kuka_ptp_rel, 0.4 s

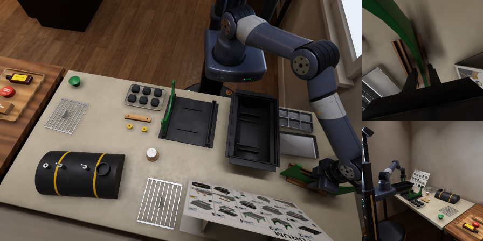R joints -28 77 34 0 69 -41, 636 301 814, -1 -1 -100, 93 -36 0, 29. Torso joints 521. Base. Camera 818 -218 1630, -47 0 -88, -3 100 1

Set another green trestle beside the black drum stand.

PTP_REL {A1 0.04, A2 0.29, A3 -0.24, A4 0.00, A5 -0.05, A6 -0.04}
